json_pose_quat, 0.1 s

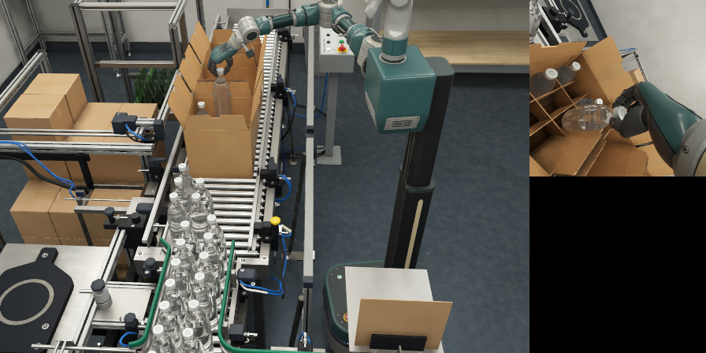R 593 -454 391, 10 -29 -95, 98 21 3, 17, tips 15 34 123, 21 65 125, 3 65 125, -13 62 122, -27 64 110. Base. Camera 522 1422 1436, -3 -76 -65, -100 7 -3
{"arm": {"position": [0.593, -0.454, 0.391], "rotation": [0.129, 0.623, 0.767, -0.082], "gripper": 0.017, "thumb": [0.015, 0.034, 0.123], "index": [0.021, 0.065, 0.125], "middle": [0.003, 0.065, 0.125], "ring": [-0.013, 0.062, 0.122], "little": [-0.027, 0.064, 0.110]}, "base": [0.000, 0.000, 0.000]}

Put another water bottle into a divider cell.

{"arm": {"position": [0.590, -0.455, 0.388], "rotation": [0.132, 0.623, 0.767, -0.083], "gripper": 0.001, "thumb": [0.018, 0.061, 0.111], "index": [0.020, 0.045, 0.117], "middle": [0.004, 0.053, 0.119]}}
